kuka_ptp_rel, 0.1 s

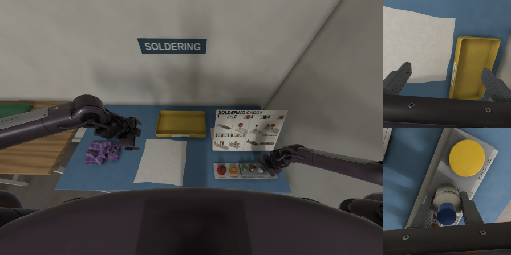R joints 48 70 -103 90 -35 -20 -16, 334 -431 59, 7 -11 -99, -87 -50 -1, 39. L joints 87 72 -103 128 -65 -27 52, 419 258 307, 34 0 -94, 94 0 34, 110. Torso joints 947. Base. Head 0 57. Camera 125 -1 845, 54 0 -84, 0 -100 0

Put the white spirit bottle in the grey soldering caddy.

R: GRIP(53.9)
